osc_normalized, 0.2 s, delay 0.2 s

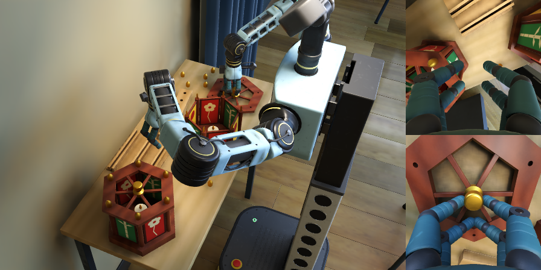R 356 -279 45, 0 0 -100, -50 87 0, 21, tips 19 -18 131, 19 19 132, -19 6 127, -19 -4 127. L 405 238 244, 0 0 -100, -48 -88 0, 28, tips 18 22 131, 19 -22 131, -19 -22 131, -19 22 131. Base. Camera -65 1085 1285, 25 -64 -73, -92 -39 2

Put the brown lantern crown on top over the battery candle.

[-0.003, 0.050, 0.282, 0.000, 0.000, 0.000, 0.89, 0.000, 0.000, 0.000, 0.000, 0.000, 0.000, 0.000, 0.000, 0.000, 0.000, 0.000, 0.000, 0.000, 0.000, 0.000, 0.000, 0.000, 0.000, 0.51, 0.000, 0.000, 0.000, 0.000, 0.000, 0.000, 0.000, 0.000, 0.000, 0.000, 0.000, 0.000, 0.000, 0.000, 0.000]
